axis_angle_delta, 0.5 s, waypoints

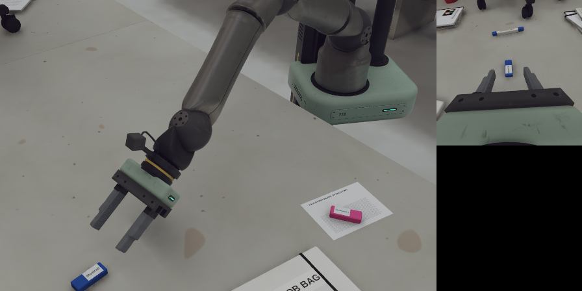R 603 -633 69, 51 -68 -52, -80 -60 0, 62. Base. Camera 1186 -551 693, -78 13 -61, 17 99 1

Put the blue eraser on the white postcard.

position: 2.7 -3.1 -3.8; rotation: -0.81 -0.46 0.36 0.2
base: 0.0 0.0 0.0
